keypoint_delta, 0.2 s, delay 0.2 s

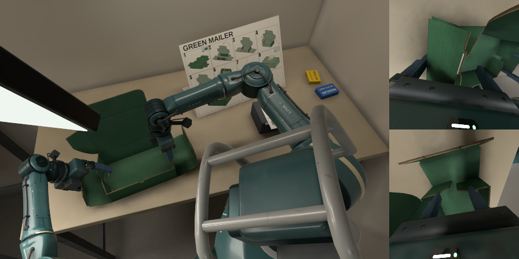R -149 771 466, -1 100 2, 38 3 -92, 65. L -389 799 368, 48 85 20, 79 -52 32, 110. Base. Camera 857, -5 82 57, 100 7 0

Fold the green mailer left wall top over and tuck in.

R498520503502502501506498492 L503473504510474503532493511 B500500500
